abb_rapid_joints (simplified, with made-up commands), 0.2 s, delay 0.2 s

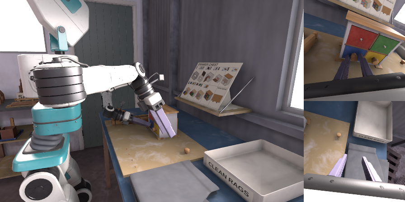R joints 103 80 -100 129 -112 80 49, 451 -363 182, 45 -14 -88, 0 -99 15, 55. L joints 65 32 -113 115 -18 -76 -43, 521 63 53, 91 -19 -38, 0 -89 45, 33. Torso joints 366. Base. Camera 168 -932 448, 35 91 -22, 93 -36 0
T_ROB_R: MoveAbsJ [103.4,79.6,-100.1,129.2,-112.2,79.8,49.4], v10, fine, tool0;
T_ROB_R: g_MoveTo 54.5;
T_ROB_L: MoveAbsJ [65.2,31.8,-113.1,115.2,-17.9,-76.3,-43.5], v10, fine, tool0;
T_ROB_L: g_MoveTo 32.6;
Set_torso [366.4];
Set_base [0.0,0.0,0.0];

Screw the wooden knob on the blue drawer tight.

T_ROB_R: MoveAbsJ [103.5,79.5,-100.0,129.2,-112.1,80.1,49.4], v10, fine, tool0;
T_ROB_L: MoveAbsJ [58.6,39.0,-110.4,113.2,-35.7,-63.5,-16.8], v150, fine, tool0;
T_ROB_L: g_MoveTo 20.6;
Set_torso [365.1];
Set_base [-0.1,0.0,0.0];
